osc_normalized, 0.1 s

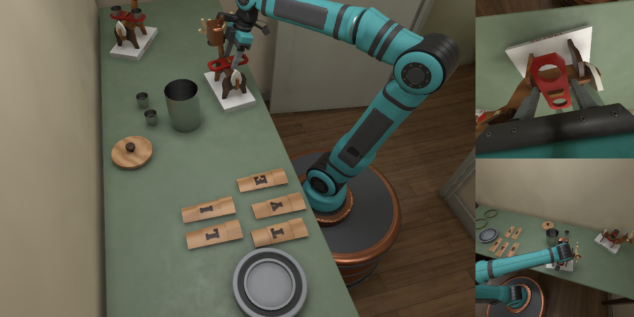R 355 -343 140, 34 3 -94, -9 100 0, 62. Camera 628 664 894, -18 -60 -78, -96 29 0

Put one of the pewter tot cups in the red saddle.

[-0.012, 0.002, 0.036, 0.000, 0.000, 0.000, -0.13]
